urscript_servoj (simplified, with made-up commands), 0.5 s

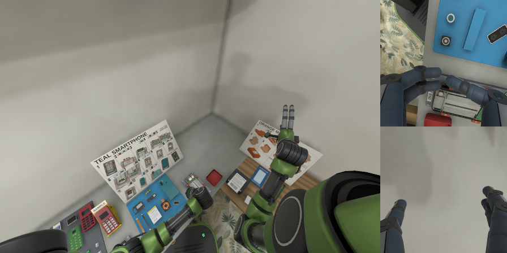R joints 40 0 138 1 -75 -19, 500 -539 1274, 87 -46 20, -3 34 94, 126, tips 0 -75 146, 12 74 147, -12 74 147. L joints -60 -2 93 -34 -97 -81, 301 -64 804, -7 -6 -100, 75 66 -9, 6, tips 0 12 128, 12 -12 130, -12 -11 130. Torso joints 701. Base. Camera 111 -13 1707, 67 -9 -73, -13 -99 0
right: servoj([0.7067, -0.0050, 2.4158, 0.0107, -1.3093, -0.3300])
right: rq_move(0)
right: set_thumb([0.000, -0.075, 0.146])
right: set_index([0.012, 0.074, 0.147])
right: set_middle([-0.012, 0.074, 0.147])
left: servoj([-1.0492, -0.0420, 1.6238, -0.5989, -1.6900, -1.4116])
left: rq_move(243)
left: set_thumb([0.000, 0.012, 0.128])
left: set_index([0.012, -0.012, 0.130])
left: set_middle([-0.012, -0.011, 0.130])
set_torso([0.701])
set_base([0.000, 0.000, 0.0000])

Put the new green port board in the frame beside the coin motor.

right: servoj([0.7061, -0.0041, 2.4129, 0.0098, -1.3084, -0.3295])
left: servoj([-1.1336, -0.3432, 1.8567, -0.7094, -1.8297, -1.2017])
left: rq_move(239)
left: set_thumb([0.000, 0.013, 0.130])
left: set_index([0.012, -0.012, 0.131])
left: set_middle([-0.012, -0.012, 0.131])
